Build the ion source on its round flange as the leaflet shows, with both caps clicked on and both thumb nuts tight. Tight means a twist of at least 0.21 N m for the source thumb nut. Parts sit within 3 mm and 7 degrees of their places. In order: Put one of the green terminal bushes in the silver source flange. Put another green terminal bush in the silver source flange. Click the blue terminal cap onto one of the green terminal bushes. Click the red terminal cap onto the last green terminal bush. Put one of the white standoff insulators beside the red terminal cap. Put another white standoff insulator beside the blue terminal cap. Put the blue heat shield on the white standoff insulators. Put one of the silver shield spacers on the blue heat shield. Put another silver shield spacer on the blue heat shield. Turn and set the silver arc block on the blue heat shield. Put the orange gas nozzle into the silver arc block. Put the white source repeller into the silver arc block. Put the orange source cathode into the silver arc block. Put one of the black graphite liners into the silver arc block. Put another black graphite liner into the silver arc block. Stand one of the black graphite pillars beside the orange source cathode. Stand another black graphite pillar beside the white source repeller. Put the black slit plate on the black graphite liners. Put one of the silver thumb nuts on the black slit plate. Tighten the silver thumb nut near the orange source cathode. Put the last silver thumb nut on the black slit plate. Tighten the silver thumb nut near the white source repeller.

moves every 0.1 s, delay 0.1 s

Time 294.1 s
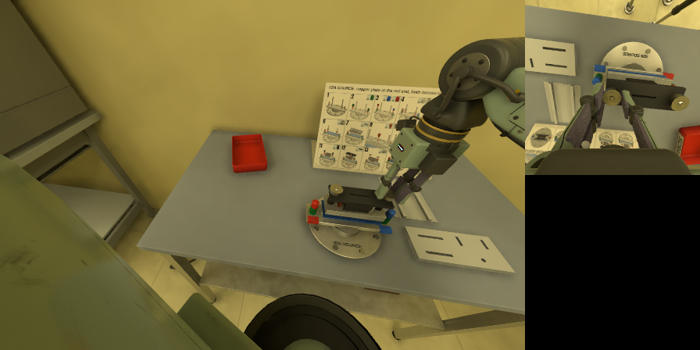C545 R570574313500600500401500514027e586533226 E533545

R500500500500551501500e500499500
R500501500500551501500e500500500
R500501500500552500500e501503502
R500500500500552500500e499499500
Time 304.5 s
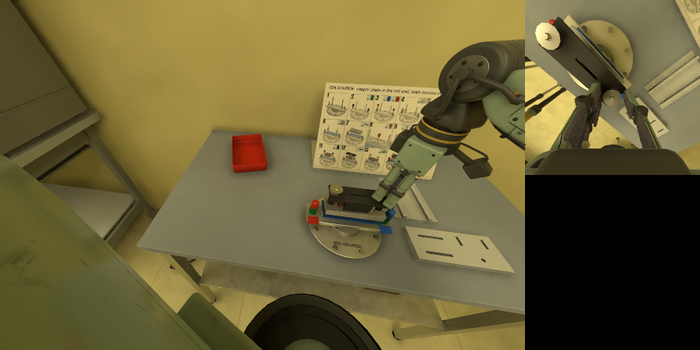C545 R570575313500600500579500562038e586533226 E533545

R500500500500471500500
R500500500500458500500
R500500500500451500500
R499500500500448500500e506513507
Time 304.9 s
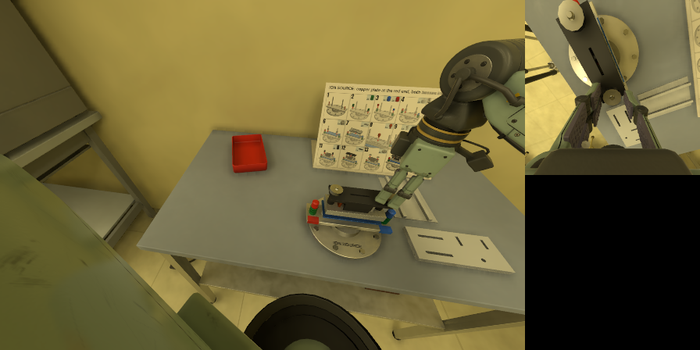C545 R570574313500600500547500588037e589538228 E533545

R500501500500449499500e501502503
R499500500500448499500e500500501
R499500500500448500500e499497499
R500500500500449500500e499498499
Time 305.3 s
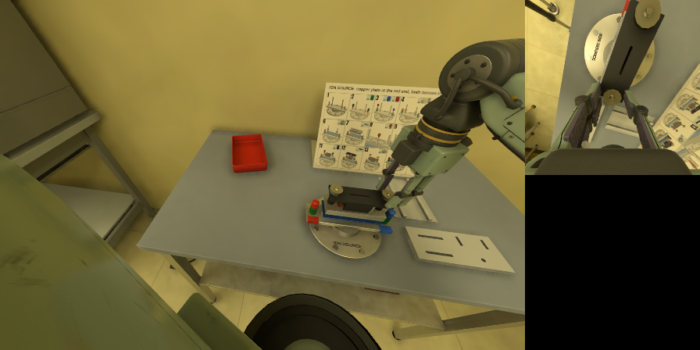C545 R570574313500600500470500596037e591542230 E533545

R500500500500449500500e501501500
R499500500500448500500e500500500
R500500500500448500500e501502500
R500500499500448500500e500501499
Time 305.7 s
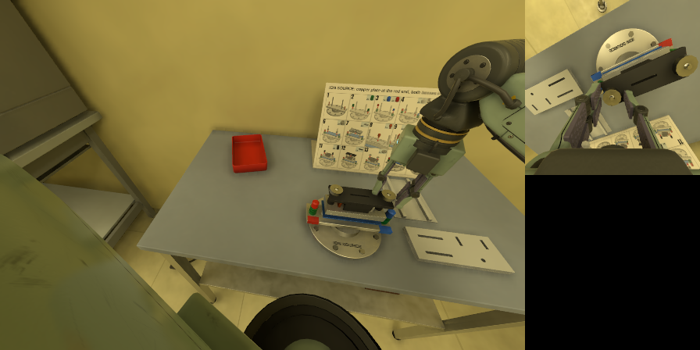C545 R570575313500600500412500548037e590541230 E533545

R500500500500448500500e500500499
R500500499500448500500e501502500
R500500500500449500500e500500499
R500500500501449500500e499498498
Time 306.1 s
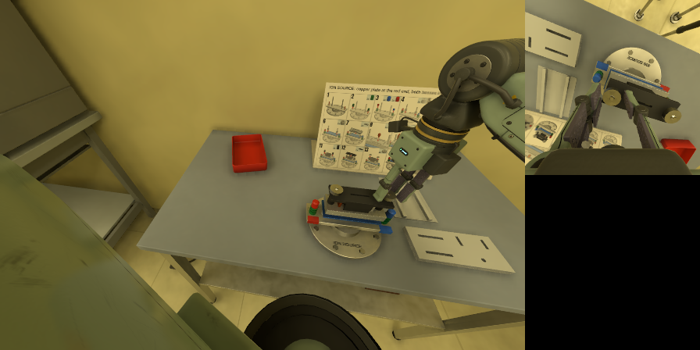C545 R570574313500600500404500471037e591542230 E533545

R500500499500448500500e499498498
R500500499500449500500e499498499
R501500500500449500500e501502501
R501500500500448500500e500500500
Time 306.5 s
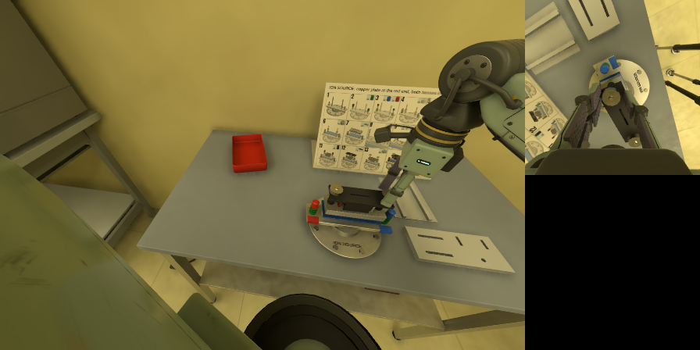C545 R570575313500600500452500412037e590541229 E533545

R500500500500448500500e500500500
R500500500501448500500e501503501
R501500501501448500500e500500500
R501500500500447500500e498496499
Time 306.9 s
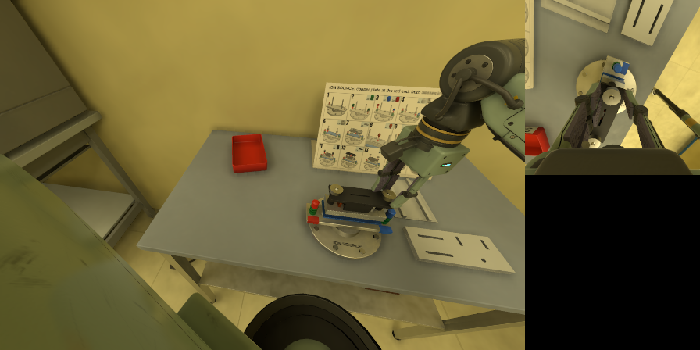C545 R570574313500600500527500404037e591542229 E533545

R500500500500449500500e499498500
R500500500500448500500e501502502
R500500501500454499500e501501501
R500500501500464499500
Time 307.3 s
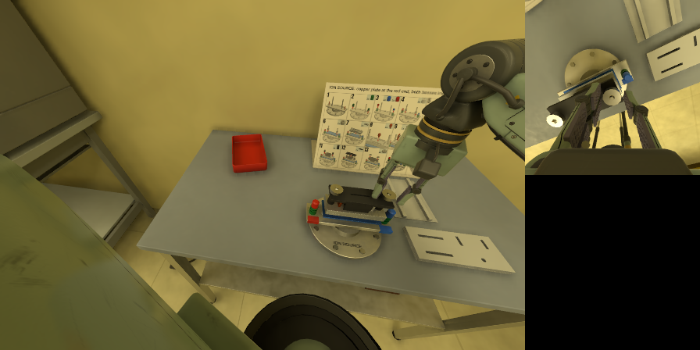C545 R570574313500600500587500451037e590542229 E533545

R500500500500477500500
hold
R500500500500498500500
hold
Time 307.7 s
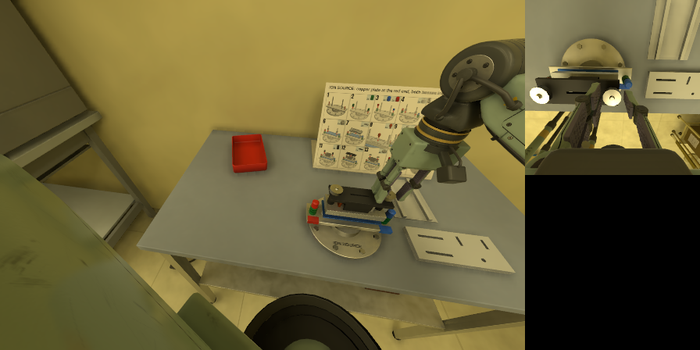C545 R570575313500600500599500486037e591544231 E533545

hold
R501500500500500500486
hold
hold
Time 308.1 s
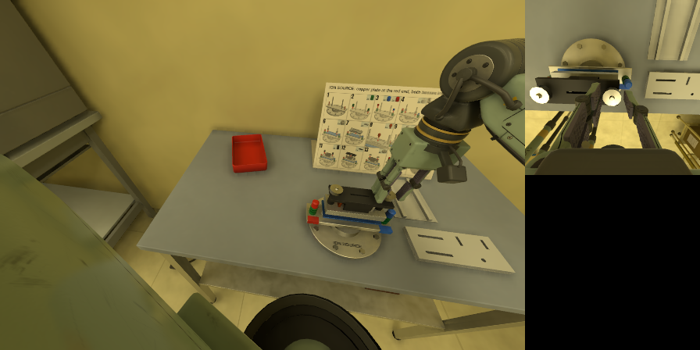C545 R570574313500600500599500487036e592544231 E533545

hold
hold
hold
R500500500500506500495
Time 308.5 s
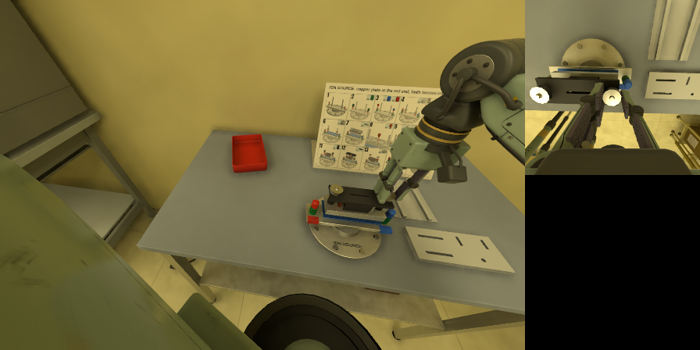C545 R570574313500600500599500487027e592544231 E533545

R500501500500517500500e496490494
R500501499500530500500
R500501499500541500500
R500501499500549500500e487476490
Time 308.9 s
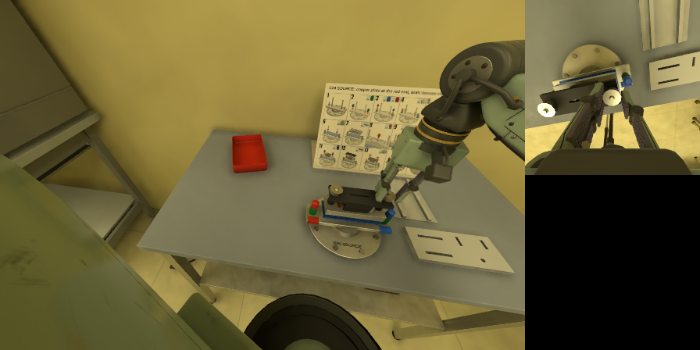C545 R570575313500600500589500455027e590541229 E533545

R500501500499551500500e488479492
R500501500499552500500e494489497
R499500500500552500500e500500500
R499500500500552500500e500500500
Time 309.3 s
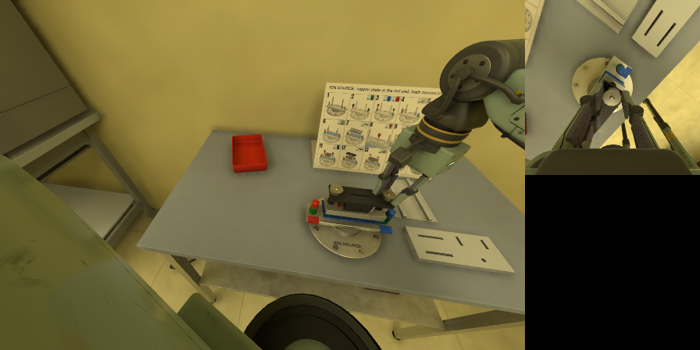C545 R570575313500600500533500406027e586533226 E533545

R499500500500552500500e499499500
R499501500500551500500e501502501
R500501500500551500500e501501500
R500500500500551501500e500499500
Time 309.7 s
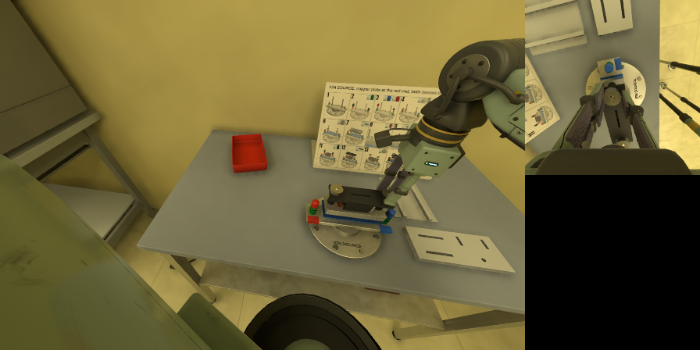C545 R570574313500600500457500410027e586533226 E533545

R500500500500552501500e501502501
R500500500500551500500e500501501
R500500500499552500500e500499501
R500500500500553500500e501501502
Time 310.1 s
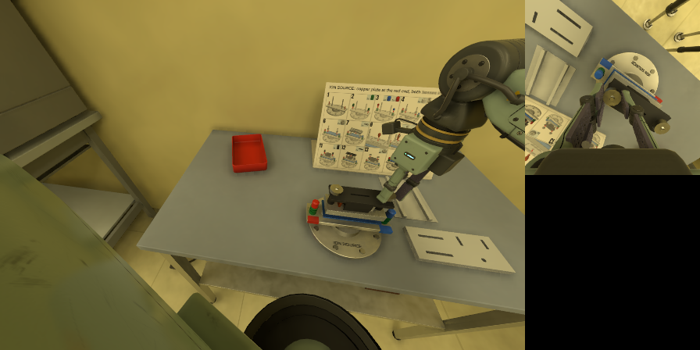C545 R570574313500600500406500466027e586533226 E533545

R500501500500552500500e500500500
R500501500500551500500e499499500
R500501501500551501500e501502501
R500501500500551501500e501501501
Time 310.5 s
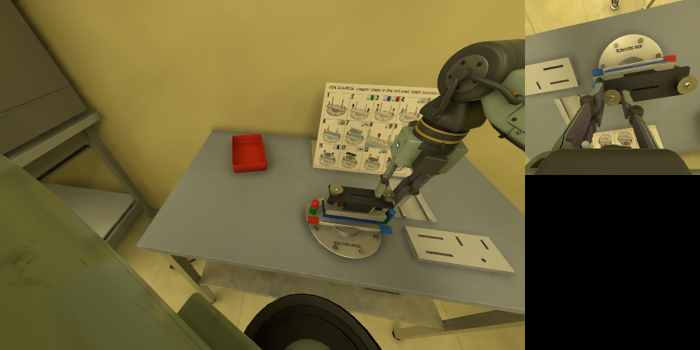C545 R570575313500600500409500542027e586533226 E533545

R500501500500552500500e499498500
R500501500500552500500e500500500
R501500500500552501500e501502501
R501500500500551501500e499499500
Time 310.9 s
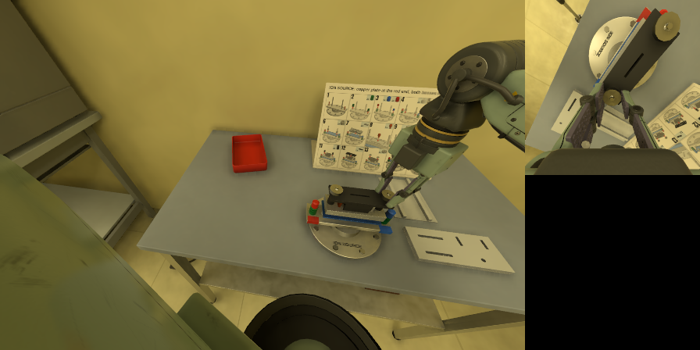C545 R570575313500600500465500594027e586533226 E533545

R501500500500552500500e500500501
R500500500499552500500e501502501
R500501500499552500500e500500500
R500500500500547500500
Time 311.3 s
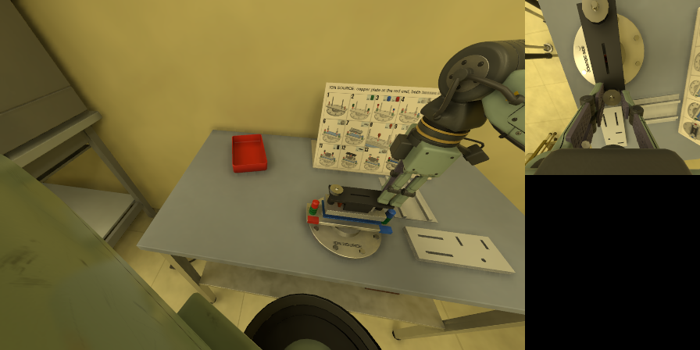C545 R570575313500600500541500591027e586533226 E533545

R500500500500535500500e494490496
R500500500500522500500e499498499
hold
R500500500500502500500
